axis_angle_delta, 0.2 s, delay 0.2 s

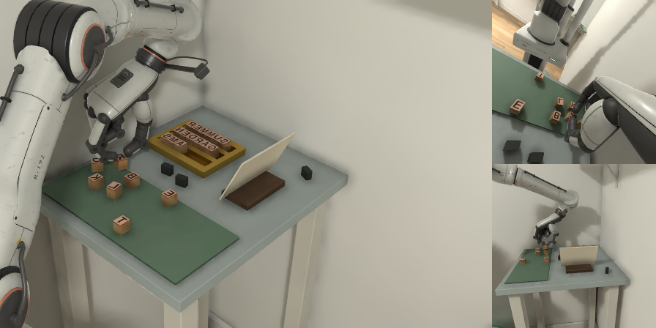R 555 174 53, -6 3 -100, -94 35 7, 4, tips 25 48 155, 25 83 157, 9 63 90, -14 59 80, -31 59 73. Camera -270 -539 769, 74 38 -55, 49 -87 6

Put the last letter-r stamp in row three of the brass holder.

position: -2.1 -4.2 3.4; rotation: -0.14 -0.28 0.95 8.8; gripper: 0.0; thumb: 0.1 0.5 -0.2; index: 0.1 -0.5 -0.2; middle: 0.0 0.1 -0.1; ring: 0.0 0.2 0.0; little: 0.0 0.1 -0.1
